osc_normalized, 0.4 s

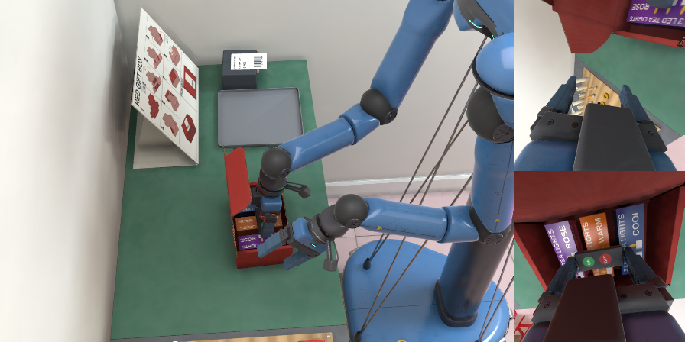R 512 24 59, 15 1 -99, 7 -100 0, 90. L 493 220 177, 74 5 -67, -67 -4 -75, 82. Base. Camera 549 1071 1529, -1 -64 -77, -100 5 -3

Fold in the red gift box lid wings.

[-0.007, -0.008, 0.116, 0.000, 0.000, 0.000, -1.00, 0.000, 0.000, 0.000, 0.000, 0.000, 0.000, -0.75, 0.000, 0.000, 0.000]
